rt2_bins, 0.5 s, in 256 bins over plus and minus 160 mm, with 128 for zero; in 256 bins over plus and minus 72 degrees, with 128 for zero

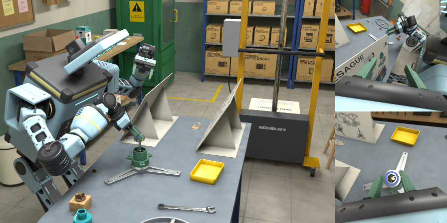R 479 -67 166, 49 41 -77, 64 -77 1, 45. L 281 316 301, 28 -85 -45, -86 -43 28, 77. Base. Camera 1242 -1359 847, -41 84 -36, 90 44 0

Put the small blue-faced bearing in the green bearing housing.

0 130 127 114 128 128 128 182 128 128 128 128 128 128 77 128 128 128
